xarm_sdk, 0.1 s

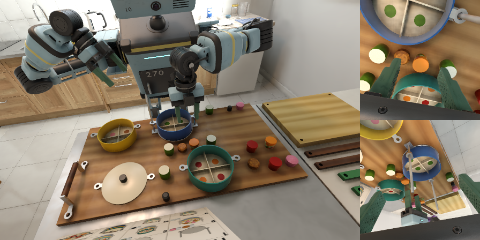R 353 -184 1137, 16 49 -85, -95 31 0, 110. L 501 48 1003, 5 0 -100, -5 100 0, 56. Base. Camera 973 -30 1410, -75 8 -66, 16 98 -7
right.set_servo_cartesian([353.4, -184.0, 1137.2, -179.9, 31.2, -107.8])
right.set_gripper_position(850)
left.set_servo_cartesian([501.2, 47.8, 1003.4, -179.7, 3.0, -177.0])
left.set_gripper_position(429)
base.move(0.0, 0.0, 0.0)

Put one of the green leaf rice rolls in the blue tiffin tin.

right.set_servo_cartesian([353.4, -183.9, 1137.3, -179.9, 31.3, -107.8])
left.set_servo_cartesian([532.1, 81.1, 981.4, -179.6, 1.5, -175.5])
